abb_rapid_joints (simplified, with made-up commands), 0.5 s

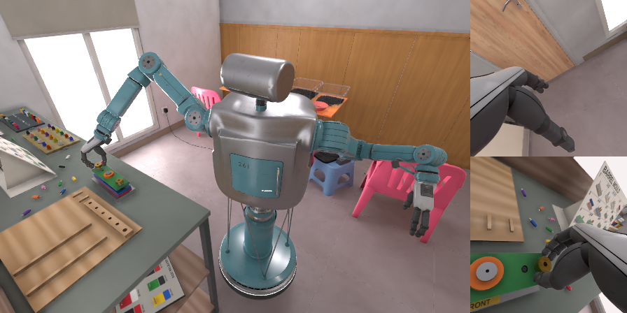R joints 45 134 -78 111 70 -25 73, 235 -693 85, -1 0 -100, 48 -88 -1, 34, tips 15 22 124, 24 71 125, 7 71 125. L joints -42 19 88 124 90 -88 -37, 145 540 49, 0 0 -100, -100 0 0, 96, tips 15 12 123, 21 -106 124, 4 -106 125. Torso joints 216. Base. Camera 837 151 676, -79 -27 -56, -31 95 -1
T_ROB_R: MoveAbsJ [45.1,133.6,-78.4,110.7,70.1,-24.8,72.6], v10, fine, tool0;
T_ROB_R: g_MoveTo 34.0;
T_ROB_R: Set_thumb [15.0,22.1,124.3];
T_ROB_R: Set_index [23.6,71.2,125.4];
T_ROB_R: Set_middle [6.5,71.1,124.9];
T_ROB_L: MoveAbsJ [-42.0,18.5,88.4,124.1,89.8,-87.8,-37.4], v10, fine, tool0;
T_ROB_L: g_MoveTo 96.0;
T_ROB_L: Set_thumb [15.2,12.0,123.1];
T_ROB_L: Set_index [21.2,-105.7,124.2];
T_ROB_L: Set_middle [4.1,-106.2,125.3];
Set_torso [216.1];
Set_base [0.0,0.0,0.0];

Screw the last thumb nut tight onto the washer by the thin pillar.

T_ROB_R: MoveAbsJ [58.1,132.6,-84.9,103.5,107.9,-21.0,9.7], v150, fine, tool0;
T_ROB_R: g_MoveTo 33.6;
T_ROB_R: Set_thumb [15.2,22.2,124.3];
T_ROB_R: Set_index [23.5,70.9,125.4];
T_ROB_R: Set_middle [6.5,71.1,125.0];
Set_base [0.0,0.2,0.0];
